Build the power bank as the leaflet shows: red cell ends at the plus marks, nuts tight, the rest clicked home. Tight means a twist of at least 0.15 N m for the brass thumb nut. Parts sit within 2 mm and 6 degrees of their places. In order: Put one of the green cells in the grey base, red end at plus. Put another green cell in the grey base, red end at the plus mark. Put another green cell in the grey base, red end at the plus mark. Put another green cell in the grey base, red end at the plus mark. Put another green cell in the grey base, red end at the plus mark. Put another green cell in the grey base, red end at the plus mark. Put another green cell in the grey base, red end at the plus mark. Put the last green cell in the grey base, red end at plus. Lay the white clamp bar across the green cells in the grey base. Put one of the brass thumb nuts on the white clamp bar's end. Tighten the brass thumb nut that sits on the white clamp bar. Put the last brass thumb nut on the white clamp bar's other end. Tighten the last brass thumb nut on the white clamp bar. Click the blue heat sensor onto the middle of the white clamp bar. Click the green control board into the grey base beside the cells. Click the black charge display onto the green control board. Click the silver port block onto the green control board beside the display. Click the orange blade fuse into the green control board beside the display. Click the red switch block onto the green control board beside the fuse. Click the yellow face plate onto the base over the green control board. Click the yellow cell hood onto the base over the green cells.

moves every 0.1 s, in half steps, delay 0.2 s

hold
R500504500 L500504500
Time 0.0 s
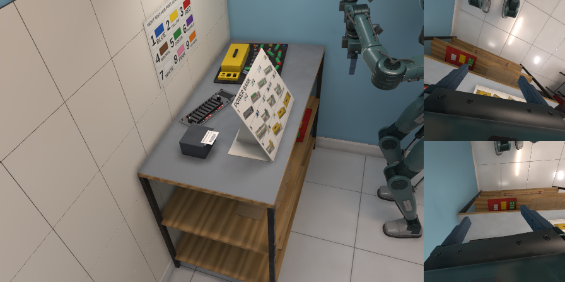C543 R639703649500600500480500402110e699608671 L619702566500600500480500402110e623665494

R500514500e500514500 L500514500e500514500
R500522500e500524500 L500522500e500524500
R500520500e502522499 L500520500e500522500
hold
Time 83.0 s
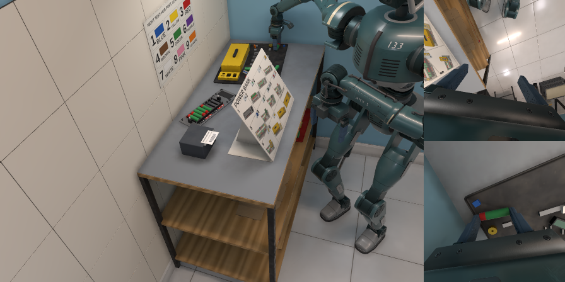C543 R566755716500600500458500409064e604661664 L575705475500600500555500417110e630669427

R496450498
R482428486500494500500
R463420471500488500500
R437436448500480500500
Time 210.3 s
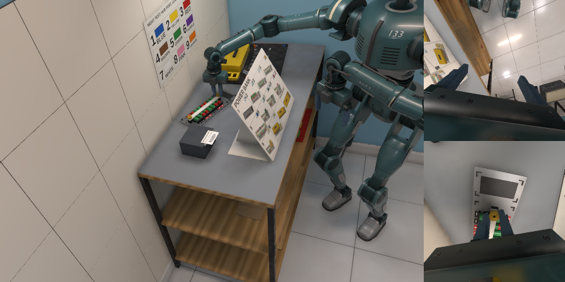C543 R480748604500600500586500449021e547682635 L583705494500600500556500417110e637669446

R500502500500618500500
R500502500500620500500
R500502500501620498500e501498498
R500502500501618498500
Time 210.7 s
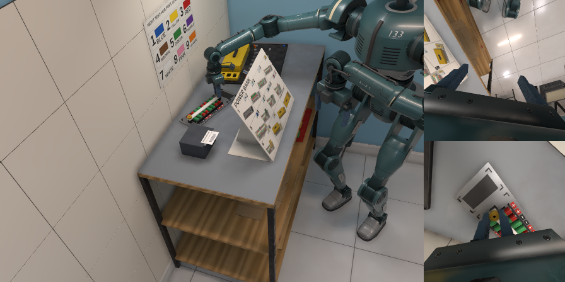C543 R480748604500600500515500401021e548682635 L583705494500600500556500417110e637669446

R500502500500616500500
R500502500502618501500
R500502500501618498500
R500502500500618500500
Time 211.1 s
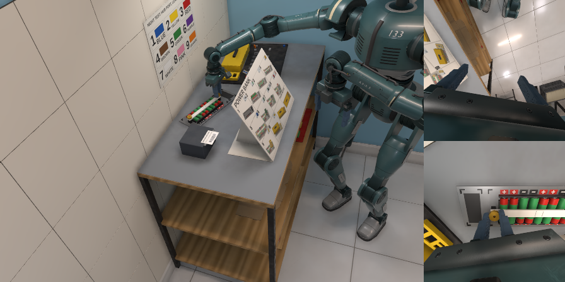C543 R480748605500600500434500425021e548683635 L583705494500600500556500417110e637669446

R500502500502620501500e499494502
R500502500501620498500
R500502500501618498500
R500500500500618500500
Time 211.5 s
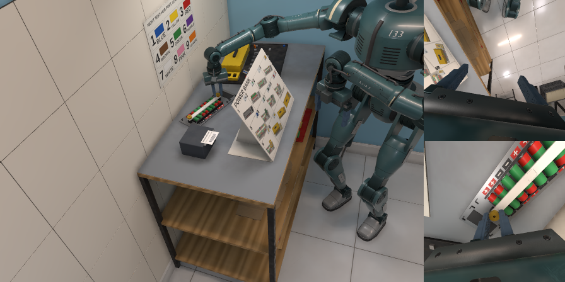C543 R480748605500600500400500502021e547682635 L583705494500600500556500417110e637669446

R500500500502610501514
R500500500501572498508
hold
R500500500500504500500
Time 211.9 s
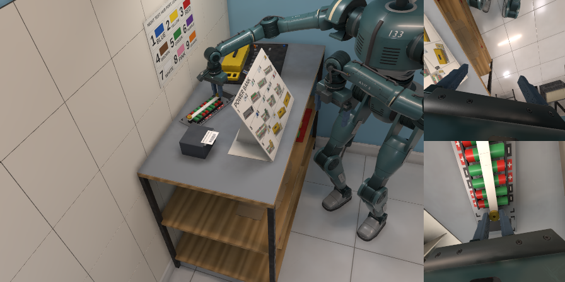C543 R480749605501600500427501568031e548683635 L583705494500600500556500417110e637669446

R500500500499492502500
R500500500499452502500
R500500500500408500500
R500500500500386500500
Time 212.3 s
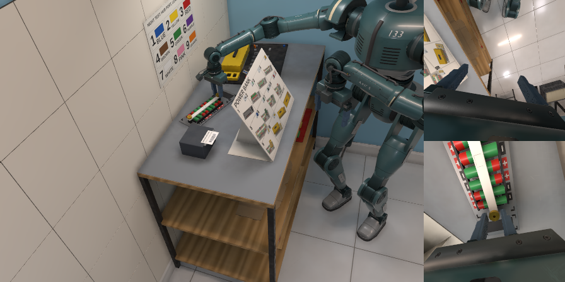C543 R480749605500600499419500558029e548684635 L583705494500600500556500417110e637669446

R500500500500382500500e496494498
R500500500500382500500
R500500500500382500500
R500500500498382499500
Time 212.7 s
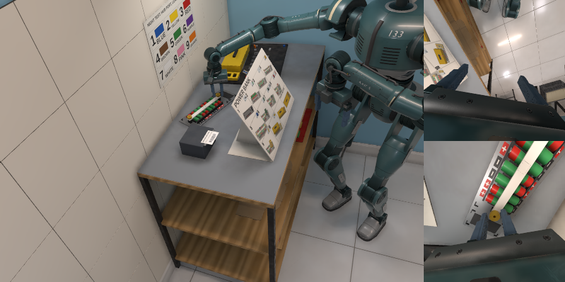C543 R480749605500600500403500477029e548683635 L583705494500600500556500417110e637669446

R500500500498382499500
R500500500500382500500e496492498
R500500500499380502500
R498498499497380501500
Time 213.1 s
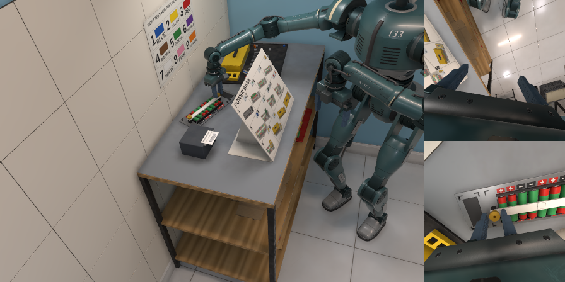C543 R480749605501600500454500411029e547683635 L583705494500600500556500417110e637669446

R500502500500382500500
R500502500500382500500
R500500500500382500500
R500500500500382500500e496492498
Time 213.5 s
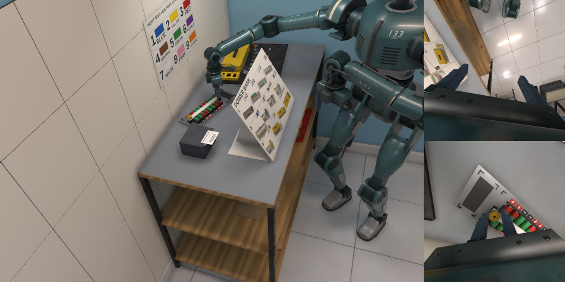C543 R480749604500600500539500408029e547682635 L583705494500600500556500417110e637669446

R500500500500380500500
R499498502500382500500
R500500500500382500500
R500500500500382500500
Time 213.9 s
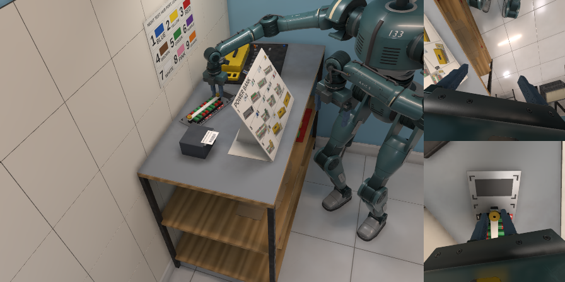C543 R480748605501600500596500471029e547681635 L583705494500600500556500417110e637669446

R500500500498382499500
R500500500498382499500
R500500500499380502500e500494504
R501500498499382502500
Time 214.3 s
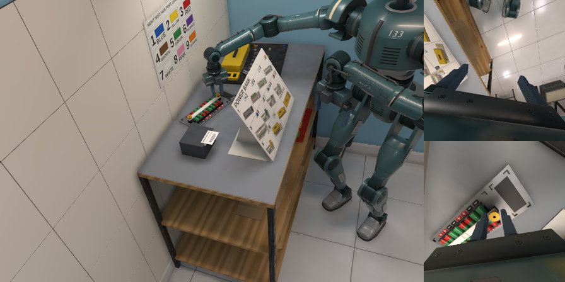C543 R480749605501600500584499554029e547682635 L583705494500600500556500417110e637669446

R500500500500382500500
R500500500500382500500
R500500500498390499500
R500500500498430499500
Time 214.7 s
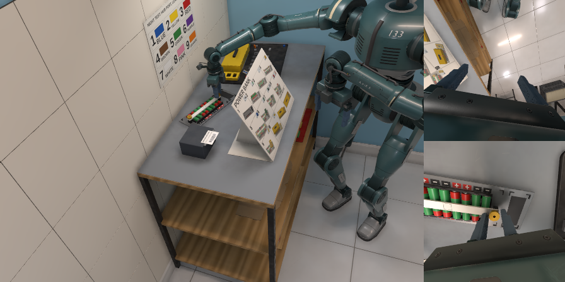C543 R480749604500600500512500599029e547681635 L583705494500600500556500417110e637669446

R500500500500472500500
R500500500
hold
hold
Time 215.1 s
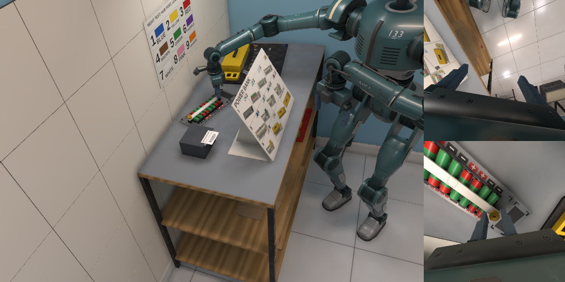C543 R480749604501600500480500598029e547681635 L583705494500600500556500417110e637669446

hold
R500502500500502500485
hold
R500500500500500500500
hold
R500500500500508500500
